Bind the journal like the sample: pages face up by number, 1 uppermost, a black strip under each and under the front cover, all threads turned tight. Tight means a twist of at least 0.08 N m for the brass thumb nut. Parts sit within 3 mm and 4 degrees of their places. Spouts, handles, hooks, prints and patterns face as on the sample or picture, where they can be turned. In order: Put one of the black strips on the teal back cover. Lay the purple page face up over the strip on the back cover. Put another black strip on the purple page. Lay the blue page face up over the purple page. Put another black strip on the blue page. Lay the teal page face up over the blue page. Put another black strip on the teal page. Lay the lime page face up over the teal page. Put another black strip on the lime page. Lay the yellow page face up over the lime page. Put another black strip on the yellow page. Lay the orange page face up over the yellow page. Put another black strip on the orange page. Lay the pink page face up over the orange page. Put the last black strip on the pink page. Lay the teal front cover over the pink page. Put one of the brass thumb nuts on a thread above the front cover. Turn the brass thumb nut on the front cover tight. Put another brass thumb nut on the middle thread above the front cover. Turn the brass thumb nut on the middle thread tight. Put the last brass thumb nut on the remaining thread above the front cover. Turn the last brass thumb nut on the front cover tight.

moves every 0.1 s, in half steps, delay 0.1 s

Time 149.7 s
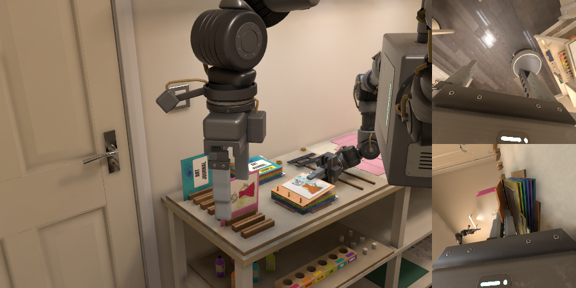C521 R576670595419514443511599508004e639597635 L501573387500600500526500596110e559493363

hold
R500500500500500500514
hold
hold
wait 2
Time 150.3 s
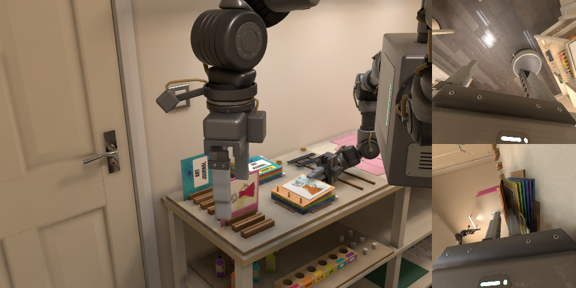C521 R576670595419514443512599508018e639597635 L501573387500600500526500596110e559493363

hold
R503500502
R508500506
R517500511
R528500519
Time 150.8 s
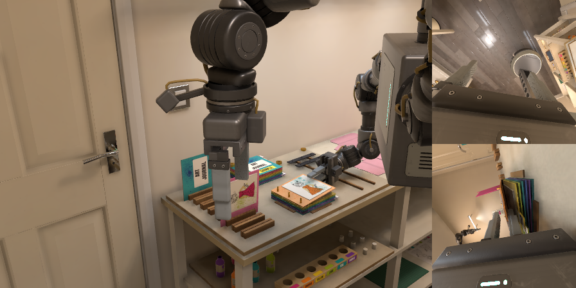C521 R577670596419514443512599508018e639597635 L501573387500600500526500596110e559493363

R537498525
R540498527e529500496
R540494527e537496496
R537486527498502499500e534486499
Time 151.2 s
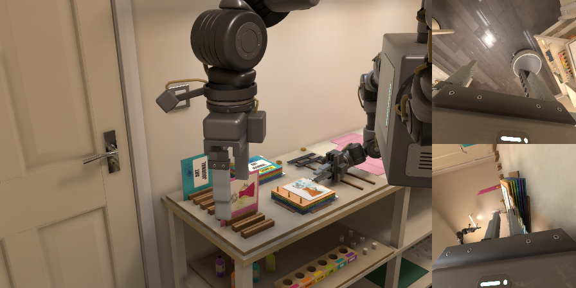C521 R584669601419514443512599508018e643596635 L501573387500600500526500596110e559493363

R529480529499506494500e530470506
R519478532498510489500e521456512
R510482536496516481513e516448516
R502492537495522475500
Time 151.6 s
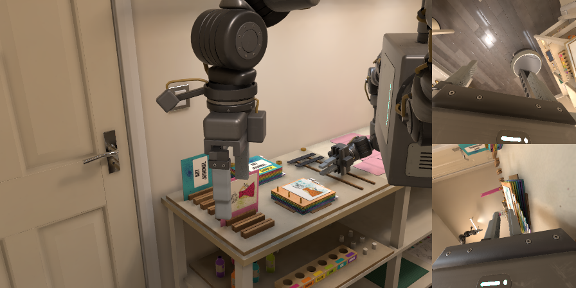C521 R590666607417518447517598506018e649591636 L501573387500600500526500596110e559493364

R497498541496524471500
R497502541494526469500
R498502542495526468500
R498502542495526468500
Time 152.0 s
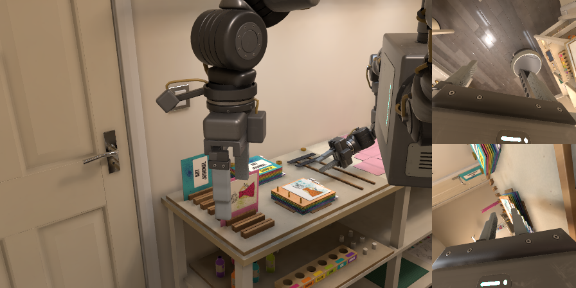C521 R589665615414534461538593497031e651580639 L501573387500600500526500596110e559493363

R498502542495526468500
R498502542495526468500
R498502542495526468500
R501502542494526469500
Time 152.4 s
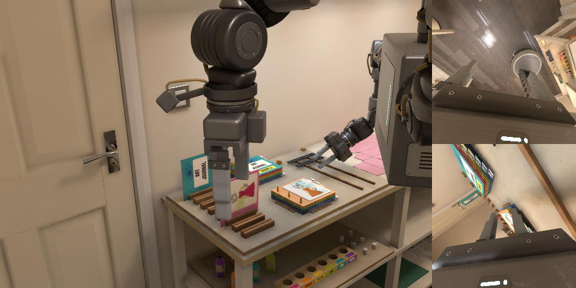C521 R589666624418552475556581485031e652568641 L501573387500600500526500596110e559493363

R501502542494526469500
R501502542495526468500
R501500542495524468500
R502500540495524468500
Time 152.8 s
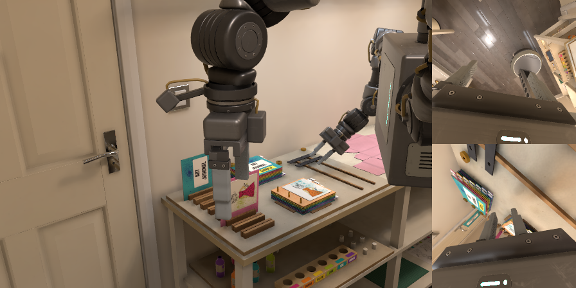C521 R589666633428568487569567470031e652558641 L501573387500600500526500596110e559493363

R502502540494526469500
R502506540495526468500
R503510538495526468500
R505512539495526468500
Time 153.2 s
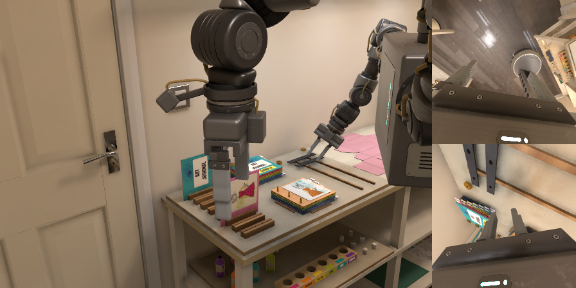C521 R589667641444582496575549455031e653552641 L501573387500600500526500596110e559493363

R505516539494526469500
R503516538495526468500
R504516537493526467500
R504516537493526467500
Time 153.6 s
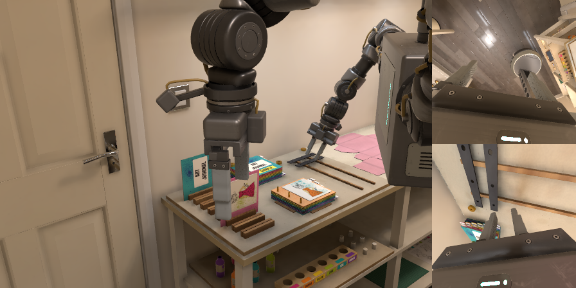C521 R590670649463593501574530439031e651553641 L501573387500600500526500596110e559493363

R506518538495526468500
R506518538495524468500
R507516533494524469500
R504512529495522472500
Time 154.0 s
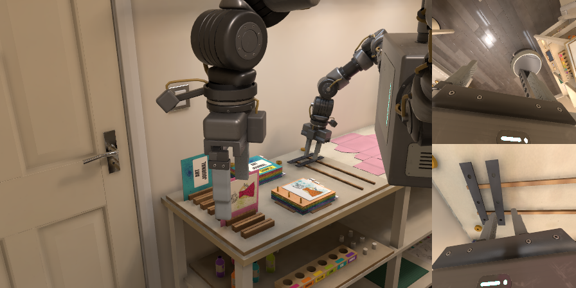C521 R591673657484599502566512426031e647562642 L501573387500600500526500596110e559493363

R504510522497518476500
R503506517498512482500
R503504509499506490500
hold
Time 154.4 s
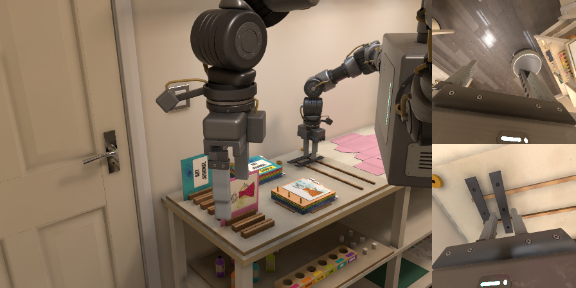C521 R591675661499600500558500418031e640571643 L501573387500600500526500596110e559493363

hold
R501500498500500500500
hold
R500502500
R500508500
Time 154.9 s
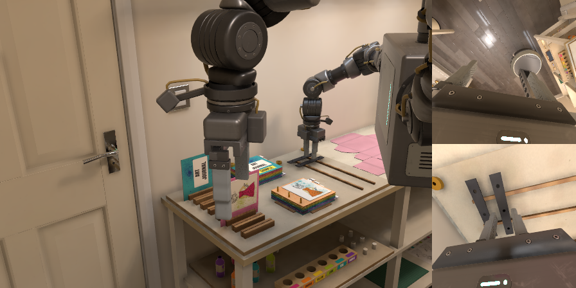C521 R592675661500600500557500418031e639572643 L501573387500600500526500596110e559493363

R500516500
R500524500
R500524500
R500518500
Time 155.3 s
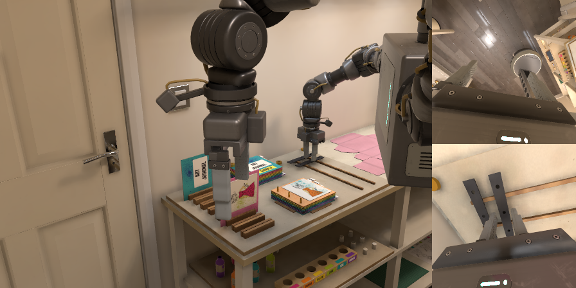C521 R592678661500600500557500418031e638574642 L501573387500600500526500596110e559493363

hold
R500502500
R501500498
R501500498500500500469
